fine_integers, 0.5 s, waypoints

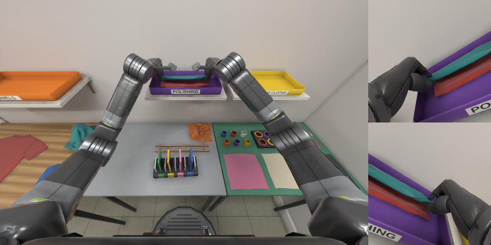R 646 -108 414, 47 10 -88, 88 1 47, 0, tips 16 38 125, 17 53 126, 6 45 62, -10 43 56, -22 42 51. L 644 109 413, 47 -10 -88, -88 -1 -47, 0, tips 16 -38 125, 18 -52 126, 7 -45 63, -10 -43 56, -22 -42 51. Base. Head 0 47. Camera 73 0 703, 68 0 -73, 0 -100 0
64622,-10827,41385,19451,20179,6001,0,1587,3841,12509,1726,5312,12612,636,4504,6236,-996,4257,5609,-2174,4202,5096,64419,10856,41270,-19644,19994,-5967,0,1561,-3776,12518,1781,-5226,12598,658,-4477,6251,-1011,-4329,5578,-2215,-4203,5088,0,0,0,-12,8216

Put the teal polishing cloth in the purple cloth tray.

64127,-10844,40943,19577,20289,5844,0,1587,4791,12159,1776,4462,12261,636,4454,6536,-1001,4219,5748,-2110,4128,5184,63954,10822,40890,-19768,20102,-5805,39,1611,-4726,12118,1781,-4376,12248,658,-4427,6551,-1016,-4241,5767,-2179,-4207,5099,-5,18,1,-14,8217
